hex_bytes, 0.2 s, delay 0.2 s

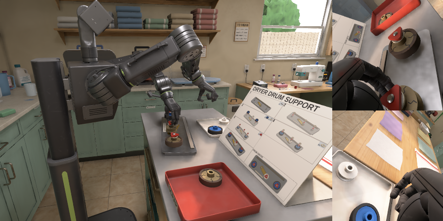R 211 276 962, 0 100 0, 100 0 -3, 26, tips 13 13 90, 13 66 91, 5 37 63, -8 34 55, -18 33 50. L 22 356 897, 0 100 0, -56 0 83, 30, tips 13 -18 105, 20 -61 106, 5 -61 106, -8 -34 56, -18 -33 50. Base. Camera 434, 0 31 95, 100 1 0

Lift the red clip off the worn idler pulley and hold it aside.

8047FD7FF800800800AE08008008008008008008008008008008008008008008007FB8037A6800800800D107FC7D77F67FD8267F68008318008008008008048007F4800800800
